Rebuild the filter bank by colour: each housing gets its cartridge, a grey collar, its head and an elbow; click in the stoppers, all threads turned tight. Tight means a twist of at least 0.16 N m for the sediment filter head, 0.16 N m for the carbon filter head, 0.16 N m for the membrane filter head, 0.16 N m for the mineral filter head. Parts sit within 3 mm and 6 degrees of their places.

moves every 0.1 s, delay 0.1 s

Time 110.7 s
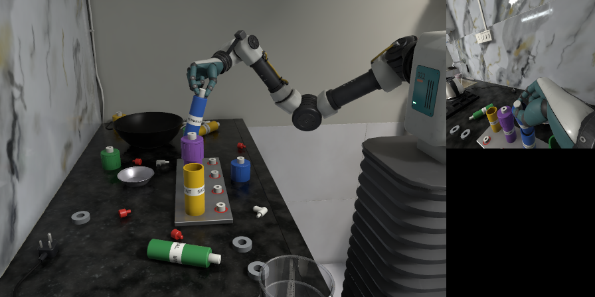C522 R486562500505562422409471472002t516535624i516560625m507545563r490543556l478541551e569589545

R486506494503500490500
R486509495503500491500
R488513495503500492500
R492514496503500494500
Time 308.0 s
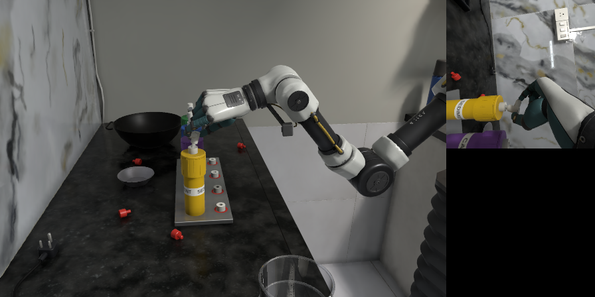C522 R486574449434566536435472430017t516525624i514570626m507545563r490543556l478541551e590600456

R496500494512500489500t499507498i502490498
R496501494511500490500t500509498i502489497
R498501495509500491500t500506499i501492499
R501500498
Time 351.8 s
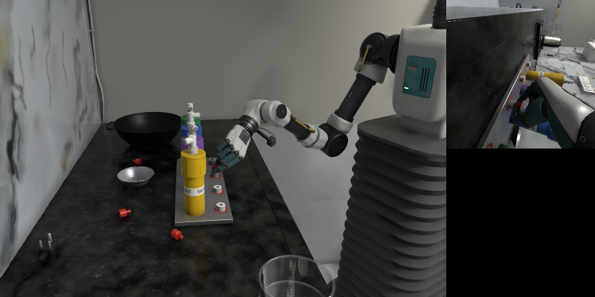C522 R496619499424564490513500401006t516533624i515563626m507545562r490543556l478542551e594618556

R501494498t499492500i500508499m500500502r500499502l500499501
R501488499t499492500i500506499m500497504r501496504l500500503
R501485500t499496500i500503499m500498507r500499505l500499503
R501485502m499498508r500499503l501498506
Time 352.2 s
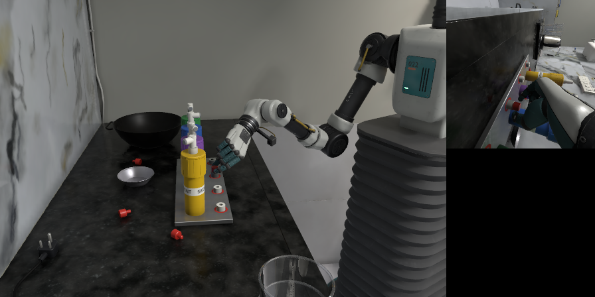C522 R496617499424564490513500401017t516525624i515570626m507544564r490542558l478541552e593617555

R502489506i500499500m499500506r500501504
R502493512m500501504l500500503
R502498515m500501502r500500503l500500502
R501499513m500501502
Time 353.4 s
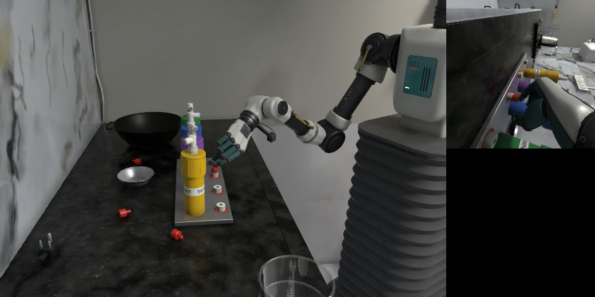C522 R496616505422561489513498401017t515524624i514569625m506544574r490540566l478539559e593617564

R500525500
R500526500
R500521500i501501501
R500513500
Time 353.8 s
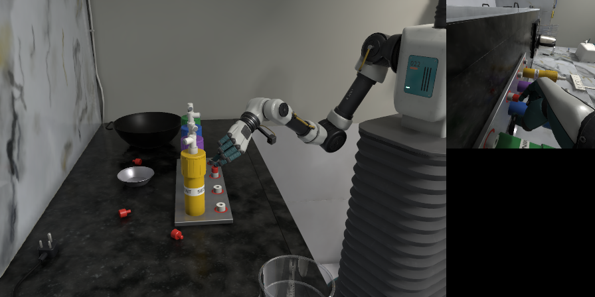C522 R496616505421560488513496401017t515524624i514569625m506544574r490540566l478539559e594617565

R500504500
R500495500i502501501
R501491500i502501501
R501491499
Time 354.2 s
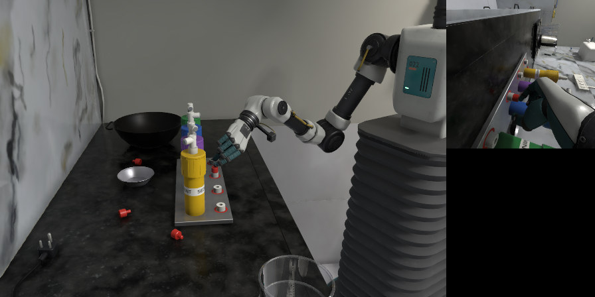C522 R496616505423563489513498401017t515524624i515570625m506544574r490540566l478539559e592617565

Ri500499500
Ri499499500
hold
hold
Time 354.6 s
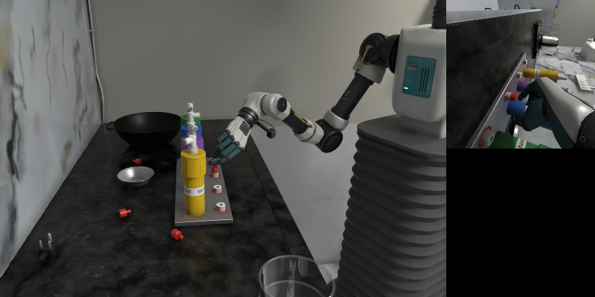C522 R496614505424564490513500401017t515524624i516570626m506544574r490540566l478539559e591616564

hold
hold
R501491499
R501481500
R501468500
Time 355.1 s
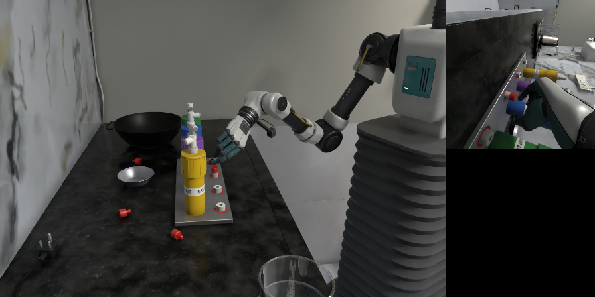C522 R496612505424564490513500401017t515524624i515570626m506544574r490540566l478539559e591616563

R502459500
R501449499
R501442499t500496500i500503499
R501439499
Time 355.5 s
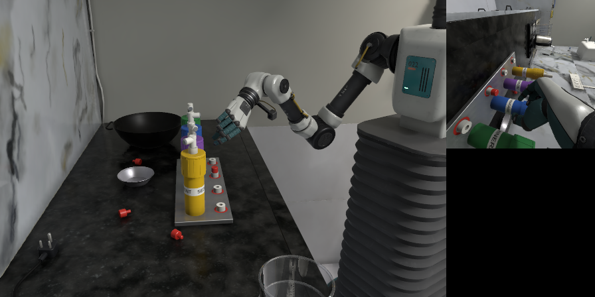C522 R496596505424564490513500401017t515524624i516570626m506544574r490540566l478539559e584612562

R502439499
R502447500
R502454500
R501467500
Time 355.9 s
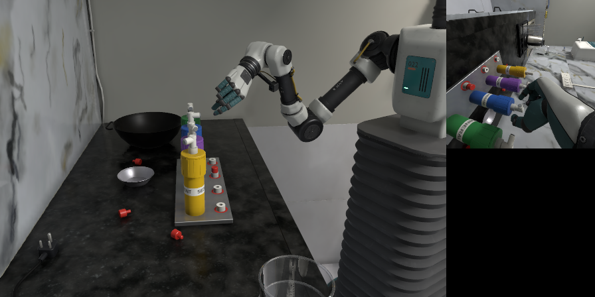C522 R496574505424564490513500401022t515521624i516573625m506544574r490540566l478539559e571603556

R501476499
R501487499
R502494499
hold
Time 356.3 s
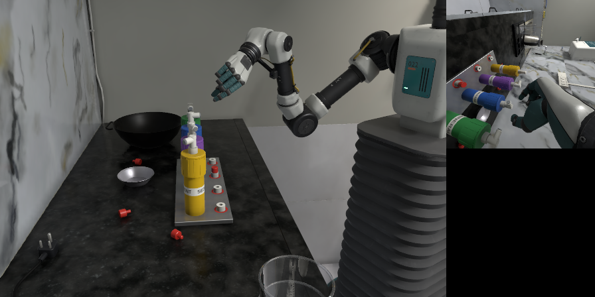C522 R496566505424564490513500401022t515520624i516573625m506544574r490540566l478539559e566598553

hold
B503497500
B510490500
B521480501
B531470501
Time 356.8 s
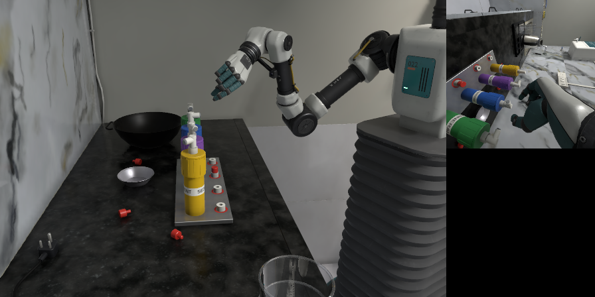C522 R495565505423564490513500401022t515520624i516573625m506544574r490540566l478539559e564598554

B538463501
B541461501
B539463501
B533468501
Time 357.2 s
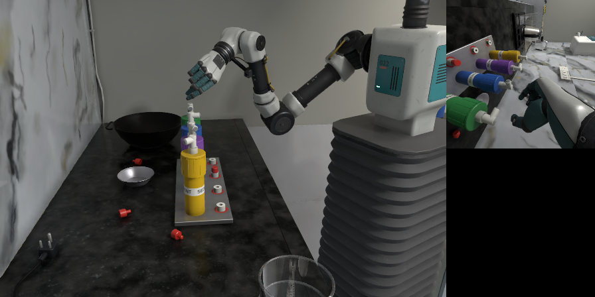C522 R473566510424564490513500401022t515520624i516573625m506544574r490540566l478539559e544598559

B524476501
B514486500
hold
hold
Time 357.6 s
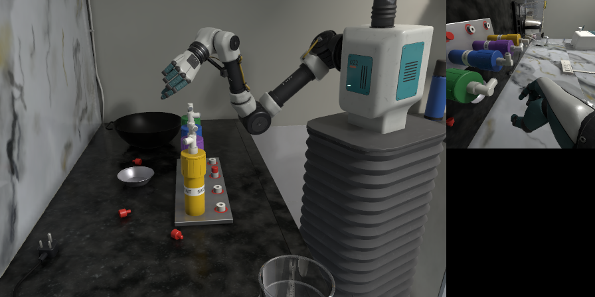C522 R458566513424564490513500401022t515520624i516573625m506544574r490540566l478539559e529598561

hold
hold
hold
hold
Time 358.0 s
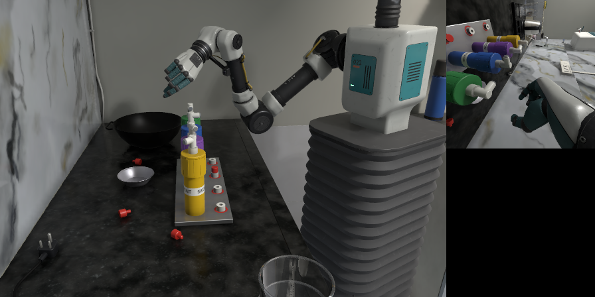C522 R460565513424564490513500401022t515520624i516573625m506544574r490540566l478539559e529598561

hold
hold
hold
hold
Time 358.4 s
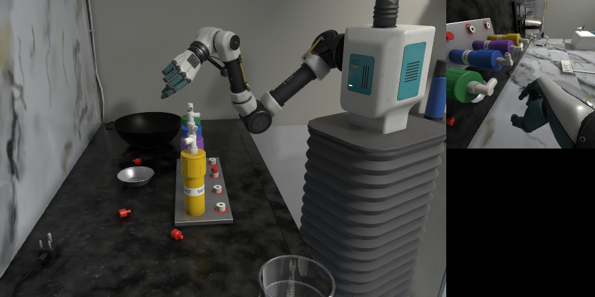C522 R459566513424564490513500401022t515520624i516573625m506544574r490540566l478539559e529598561

hold
R496506502500502497500
R490515506500504493500
R482526510499506487500
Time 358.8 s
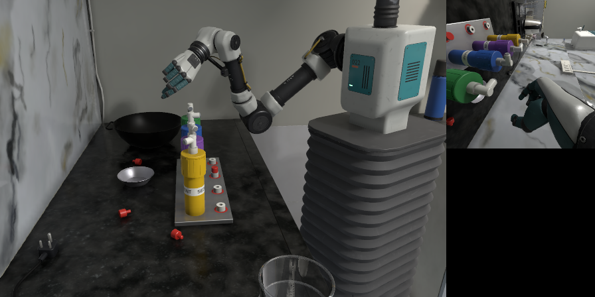C522 R458567513424565490512500401022t515520624i516573625m506544574r490540566l478539559e529598562

R476535513499508483500
R470544516499510480500
R466549518499511478500
R464552519499512476500
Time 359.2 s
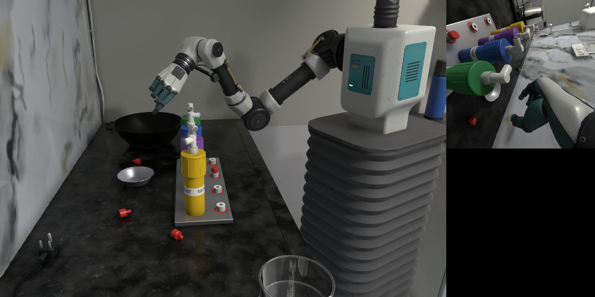C522 R449581518440580497502498400022t515520624i516573625m506544574r490540566l478539559e527596566

R465551519499512477500
R470548517499511480500
R477542514499508484500
R487532508500505491500
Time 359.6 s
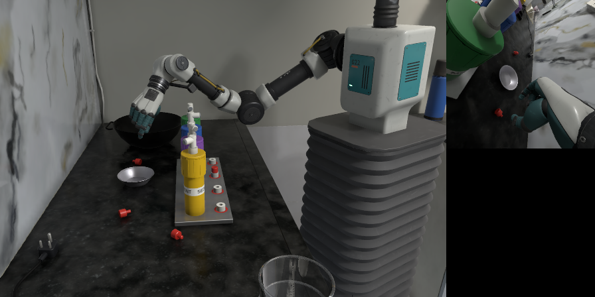C522 R436603526468595504485499401022t515520624i516573625m506544574r490540566l478539559e522590565

R495522503
R500511499
hold
R502498500500500500500
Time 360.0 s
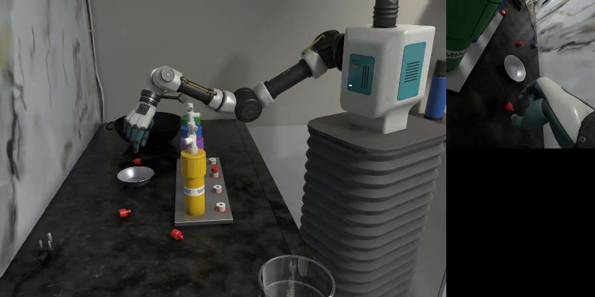C522 R432614528476597505481500402022t515520624i516573625m506544574r490540566l478539559e521588564

hold
hold
hold
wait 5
R501505497500503500500t500503500i499498500
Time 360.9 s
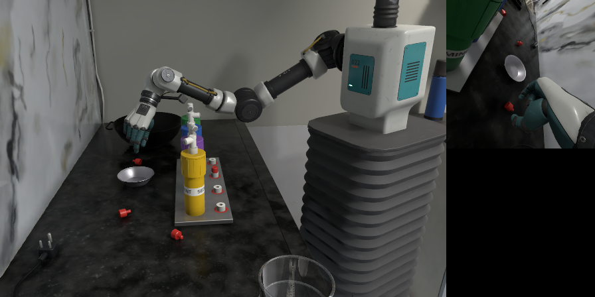C522 R433614528477597505481500402022t515520624i516573625m506544574r490540566l478539559e521588564

R500512495500505501500i500497500
R500521494500506501500i500498500
R499523495500506501500t500503500i500497500m500500499
R499521497500505500500i500497500m500499500
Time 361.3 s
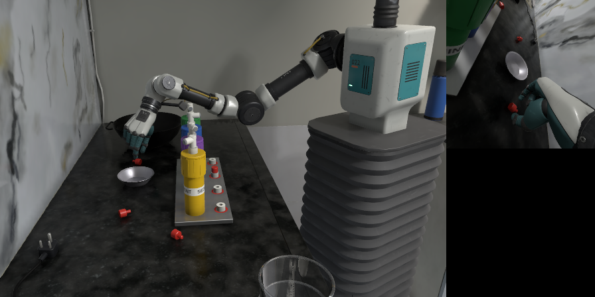C522 R432620526476597506475500403018t515523624i515570625m506544574r490540566l478539559e522590563

R499515499t500503500i500496500m500500501
R500508500t500503500i500496500m500500501
Ri500496500
Rt500503500i500496500
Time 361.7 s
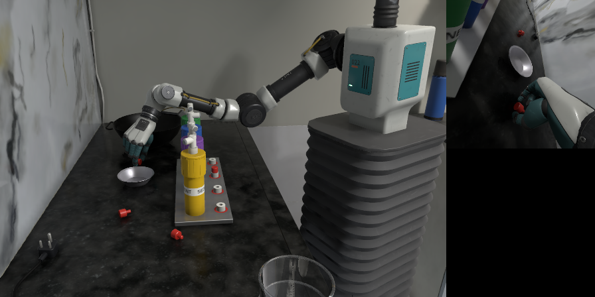C522 R431625526476597507471500404013t515527624i515566625m506543575r490540566l478539559e523592561

Rt500503500i500496500
Rt500503500i500495500
Rt499498500i500495500
Ri501494500
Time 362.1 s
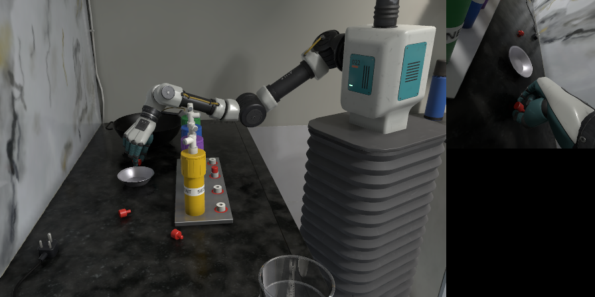C522 R431625526476597507471500404008t515530624i515564626m506543575r490540566l478539559e523592561

Ri501493499
Rt500499500i501492499
Ri501493499
Rt501503500i501496499
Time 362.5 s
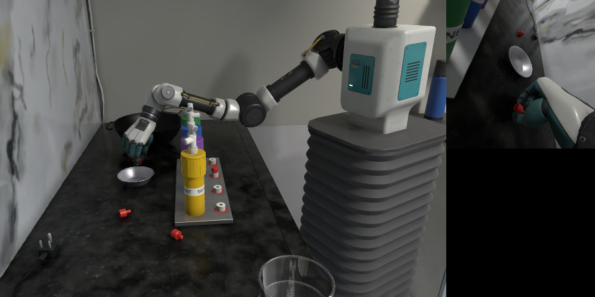C522 R431625526476597507471499404010t515526624i516559626m506543575r490540566l478539559e523592561

Rt501509498i501491497m500500498r500500499l501500499
Rt501515496i502486494m500500497r500500497l501500497
Rt502516496i503485494m500500497
Rt501516496i503484494m500500497r500500497l501500497
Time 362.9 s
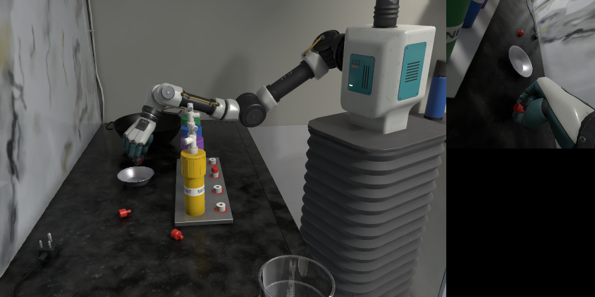C522 R431625526476597507471500404007t515528624i516558625m506544572r490540564l479539557e523592561

Rm500500497r500500497
R502499500t501514497i502486495m500500497l500500498
R502492500t502512497i502487496m500500497r500500497l500500498
R502482500t501510497i501489496m500500497l500500498
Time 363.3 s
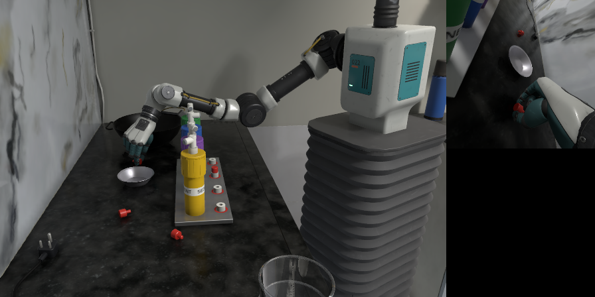C522 R431625526476597507471500404007t515529624i516558626m506544569r490540561l479539554e523592561

R507468504t501506499i501493498m500500497r500501497l500501498
R516459509t501504499i501495498m500500497r500501499
R531462519i501496499m500500499r499502500l500501500
R545473527t501506499i501495499m500500501r499501501l500500501
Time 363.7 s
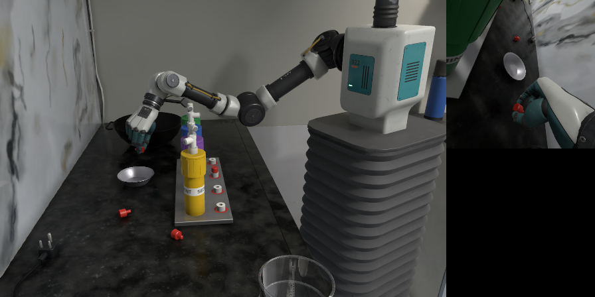C522 R435613528476597507471500404008t515527624i516558626m507544565r490541558l479540552e523592564

R554492533t500506499
R556509533500500499500t500506499i500493498
R548525527t500507498i501492497
R535535518m500500499
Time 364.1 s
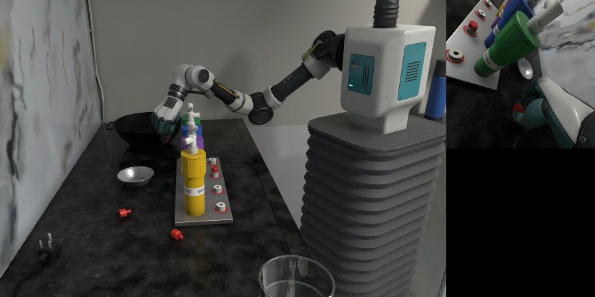C522 R454612542476597508471500404008t515528624i516558626m507544566r490541559l478540553e533598589

R520534509t501506499i501494498r500501499
R509528504t500505499i500496499r500501500
R503515501m500500501r500500501l501500501
R501506500m500500502
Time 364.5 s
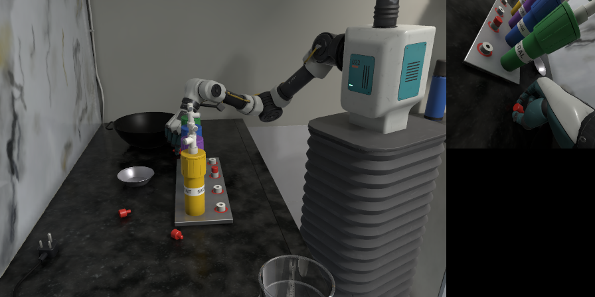C522 R461625545477597507471500404008t515527624i516558626m507544566r490542559l478540553e544600602

Rt501505499
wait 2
R501500499t500504499i500497499
R501499499t500501500i500499500
R501498499t500498500i500502500
R501497500t500496500i499504500
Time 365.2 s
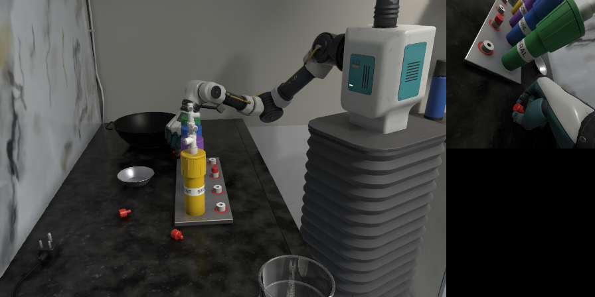C522 R461625545477597507471500404009t515527624i516558626m507544568r490542560l479540554e544601602

R501492500t500494500i499509500r500500501
R501485500t500493500i499513500m500500502r500499503l500500502
R502474500500500499500t501498500i500509500r500499504
R502467502500500498500t500501500m500500502r500498503
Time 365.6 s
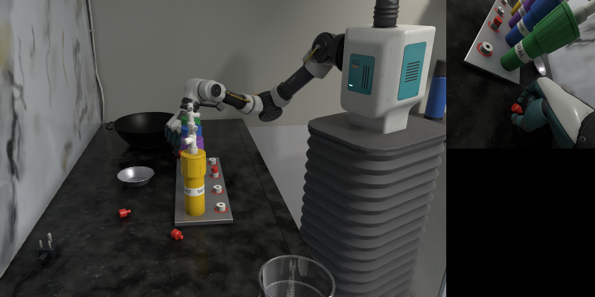C522 R461623546477597507471500404019t515521624i515567626m507544568r490541561l479540555e543600603

R502469503500500497500m500500502r500500502l500500502
R503479504499500497500t499500500i500502500m500500502r500500502
R503494502t500499500m500500502l500500502
R502506501m499500502
